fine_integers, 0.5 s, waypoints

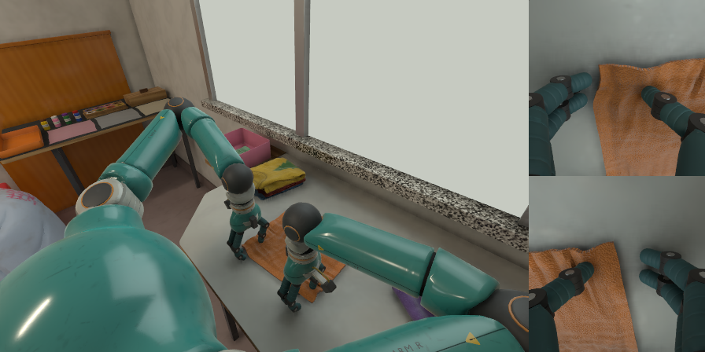R 370 -92 20, 4 1 -100, -100 1 -4, 45, tips 0 -32 146, 12 31 147, -12 31 147. L 369 107 19, 4 0 -100, 100 1 4, 52, tips 0 33 145, 12 -32 147, -12 -38 147. Base. Camera 106 -339 598, 49 67 -56, 77 -64 -8
37004,-9202,2033,-21831,22083,-247,4542,0,-3192,14566,1151,3057,14687,-1152,3062,14696,36870,10689,1880,21927,22083,379,5161,0,3348,14544,1152,-3237,14662,-1152,-3808,14664,0,0,0

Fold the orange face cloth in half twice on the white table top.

36444,-9211,2327,-21908,22167,-148,5984,0,-3880,14565,1152,3844,14687,-1152,3848,14696,36365,10686,2170,21996,22134,343,5929,0,3848,14544,1152,-3737,14662,-1152,-3817,14669,0,22,1
